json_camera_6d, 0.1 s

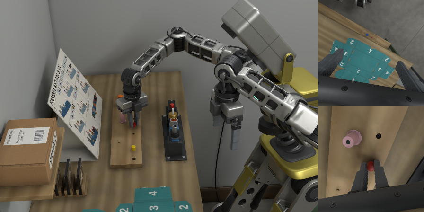R -100 67 2107, 3 84 54, 84 -31 44, 14. L 188 78 1499, 3 84 55, 32 51 -80, 110. Camera 1244, -3 -84 -55
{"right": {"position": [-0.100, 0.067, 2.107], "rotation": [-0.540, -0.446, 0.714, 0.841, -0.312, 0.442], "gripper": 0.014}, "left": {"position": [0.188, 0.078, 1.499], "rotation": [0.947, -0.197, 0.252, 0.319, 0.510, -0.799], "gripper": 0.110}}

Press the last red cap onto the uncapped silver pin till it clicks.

{"right": {"position": [-0.088, 0.047, 2.099], "rotation": [-0.541, -0.446, 0.713, 0.840, -0.312, 0.443], "gripper": 0.006}, "left": {"position": [0.188, 0.078, 1.500], "rotation": [0.947, -0.197, 0.253, 0.319, 0.510, -0.799], "gripper": 0.110}}
